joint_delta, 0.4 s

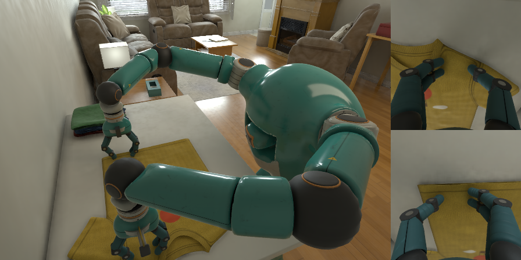R joints 122 60 -90 84 -77 82 48, 588 -181 25, 0 -1 -100, -100 -1 0, 45, tips 0 -32 145, 12 30 147, -12 30 147. L joints 124 62 -94 84 -75 80 47, 589 195 24, 0 0 -100, 100 0 0, 44, tips 0 31 146, 12 -30 147, -12 -30 147. Torso joints 368. Base. Camera 582 508 555, -31 -77 -56, -93 37 0

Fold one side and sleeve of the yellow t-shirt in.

R495499499501497495501501t500500500i500500500m500500500 L495499499501497494501501t500500500i500500500m500500500 B500500500
